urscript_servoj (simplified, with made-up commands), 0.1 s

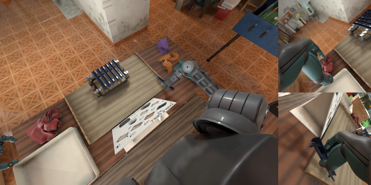R joints -41 26 38 115 74 -82 -102, 252 -463 942, 21 -16 -97, 23 97 -11, 15, tips 15 33 123, 24 62 125, 7 64 125, -10 41 60. L joints 33 52 -11 122 62 -93 15, 501 286 1255, 0 0 -100, -93 37 0, 40, tips 15 -9 124, 15 -84 125, 7 -43 74, -10 -40 66. Torso joints 601. Base. Head -50 68. Camera 197 -44 1660, 24 -29 -93, -77 -64 0
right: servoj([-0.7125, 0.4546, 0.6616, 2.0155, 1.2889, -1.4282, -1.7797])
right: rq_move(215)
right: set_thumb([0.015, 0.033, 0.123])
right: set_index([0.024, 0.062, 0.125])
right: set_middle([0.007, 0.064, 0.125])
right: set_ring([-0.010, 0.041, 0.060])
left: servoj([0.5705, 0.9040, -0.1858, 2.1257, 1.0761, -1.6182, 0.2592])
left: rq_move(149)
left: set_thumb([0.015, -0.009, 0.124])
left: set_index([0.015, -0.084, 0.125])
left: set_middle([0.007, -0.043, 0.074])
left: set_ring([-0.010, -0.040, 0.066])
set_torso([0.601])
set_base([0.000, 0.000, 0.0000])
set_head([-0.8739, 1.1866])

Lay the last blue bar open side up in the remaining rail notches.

right: servoj([-0.7349, 0.4799, 0.7398, 2.1086, 1.3428, -1.4954, -1.7002])
right: rq_move(254)
right: set_thumb([0.019, 0.065, 0.108])
right: set_index([0.022, 0.047, 0.119])
right: set_middle([0.005, 0.047, 0.118])
right: set_ring([-0.010, 0.042, 0.058])
left: set_index([0.014, -0.084, 0.125])
left: set_middle([0.006, -0.044, 0.074])
left: set_ring([-0.010, -0.041, 0.065])
